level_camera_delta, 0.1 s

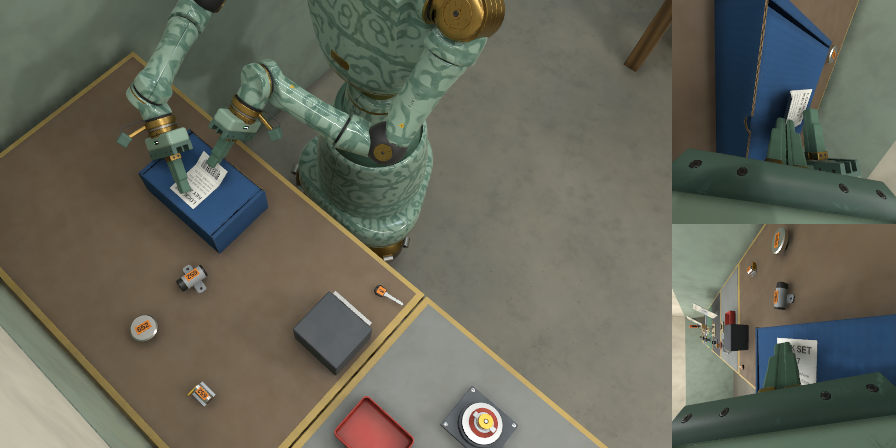R -322 1218 628, 29 57 -76, -64 71 29, 0. L -261 1214 690, -54 61 -57, -41 -79 -45, 0. Base. Camera 1324, 0 91 41, 100 0 0

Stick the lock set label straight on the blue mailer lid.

R501511500500500500500 L500500500500500500500 B500500500
